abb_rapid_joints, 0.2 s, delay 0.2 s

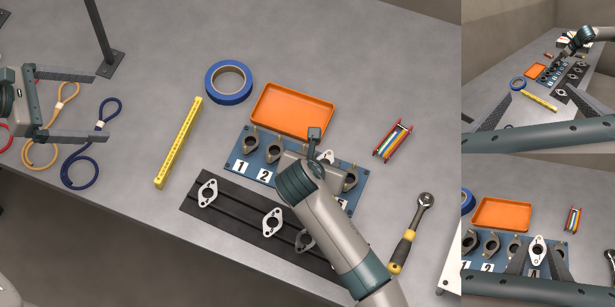R joints 45 55 -49 117 36 -81 -122, 664 -358 62, 61 -8 -79, -13 -99 0, 40. L joints 48 33 -23 135 -111 86 15, 550 76 282, 45 -71 -54, -84 -55 2, 128. Torso joints 621. Camera -60 -455 1507, 42 18 -89, 30 -95 -5
T_ROB_R: MoveAbsJ [44.6,55.0,-49.5,117.1,36.5,-80.7,-122.2], vmax, fine, tool0;
T_ROB_R: g_MoveTo 40.4;
T_ROB_L: MoveAbsJ [47.8,33.2,-23.5,134.8,-110.5,85.8,14.9], vmax, fine, tool0;
T_ROB_L: g_MoveTo 128.0;
Set_torso [620.6];

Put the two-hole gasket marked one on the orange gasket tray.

T_ROB_R: MoveAbsJ [51.8,49.5,-50.0,111.2,41.3,-85.7,-125.9], vmax, fine, tool0;
T_ROB_R: g_MoveTo 30.4;
T_ROB_L: MoveAbsJ [47.8,33.3,-23.5,134.8,-110.5,85.8,14.8], vmax, fine, tool0;
